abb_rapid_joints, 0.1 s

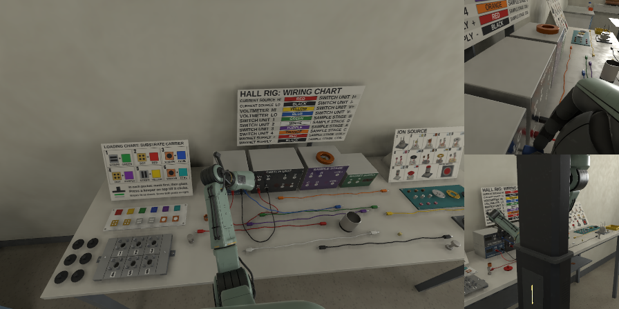R joints -99 27 89 -41 -93 100, 126 660 146, 1 49 -87, 100 -4 -1, 0, tips 20 45 148, 22 70 149, 8 53 76, -13 51 68. Torso joints 704. Base. Head 86 42. Camera 36 83 841, 5 74 -67, 100 -7 0
MoveAbsJ [-98.5,26.8,89.0,-41.3,-93.4,100.1], vmax, fine, tool0;
g_MoveTo 0.0;
Set_thumb [20.5,44.5,147.7];
Set_index [21.6,69.6,149.0];
Set_middle [8.2,53.4,76.4];
Set_ring [-13.5,51.2,68.2];
Set_torso [703.6];
Set_base [0.0,0.0,0.0];
Set_head [85.9,41.9];

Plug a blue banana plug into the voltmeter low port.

MoveAbsJ [-98.6,27.9,87.2,-41.3,-92.9,100.7], vmax, fine, tool0;
Set_thumb [26.6,77.3,132.3];
Set_index [28.5,36.1,132.2];
Set_middle [8.2,53.5,76.6];
Set_ring [-13.5,51.2,67.2];
Set_base [-0.1,0.0,0.0];
